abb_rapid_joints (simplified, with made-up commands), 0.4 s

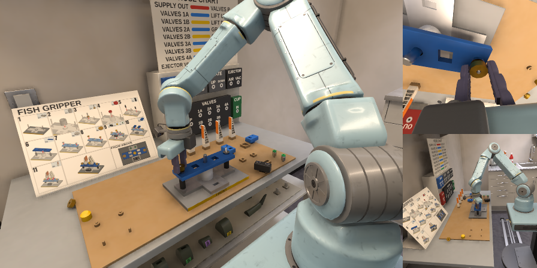R joints 35 42 63 126 -68 55 -157, 446 84 104, -1 0 -100, -44 90 1, 25. Torso joints 516. Base. Camera -29 343 410, 76 -53 -37, -59 -80 -6
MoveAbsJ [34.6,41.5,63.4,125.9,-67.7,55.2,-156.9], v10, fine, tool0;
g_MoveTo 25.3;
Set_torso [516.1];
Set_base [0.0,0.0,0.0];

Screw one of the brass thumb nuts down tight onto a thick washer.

MoveAbsJ [27.9,34.0,51.9,127.1,-54.9,45.9,-124.8], v150, fine, tool0;
g_MoveTo 18.1;
Set_torso [515.2];
